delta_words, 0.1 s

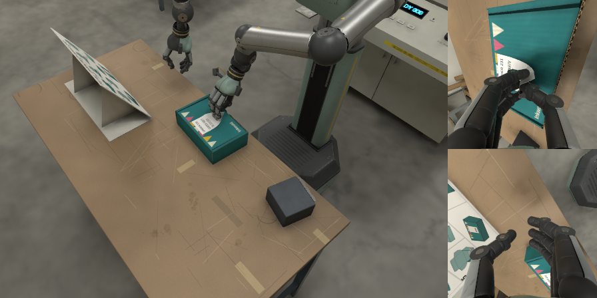R -178 897 1111, -17 98 -1, 98 17 11, 20, tips 0 -20 145, 23 18 146, 0 18 146, -23 18 147. L -18 943 910, -41 86 -31, 70 51 50, 0, tips 0 4 144, 23 2 144, 0 -9 146, -23 -2 146. Base. Camera 1053, 1 79 61, 100 -1 0

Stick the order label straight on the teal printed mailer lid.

R right 0 open 1t500500500i500500500m500500500r500500500 L right 1 tipaway 0t500494498i500500500m500512495r500499500 B500500500
